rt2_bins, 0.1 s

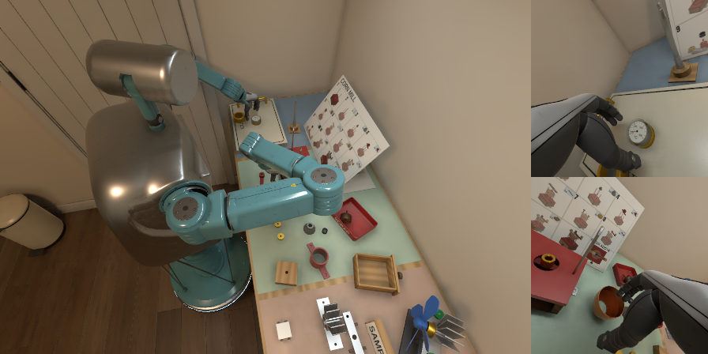R 400 -115 908, 0 0 -100, 77 -64 0, 72, tips 15 3 124, 21 90 125, 4 90 126. L 485 354 860, 0 0 -100, -84 -54 0, 65, tips 15 -7 125, 21 -87 126, 4 -87 125. Base. Camera 121 -550 1666, 25 53 -81, 89 -46 -4

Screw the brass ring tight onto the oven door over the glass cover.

0 128 128 128 128 128 128 65 128 128 128 128 128 128 128 128 128 119 136 128 128 128 128 66 128 128 128 128 128 128 128 128 128 128 128 128
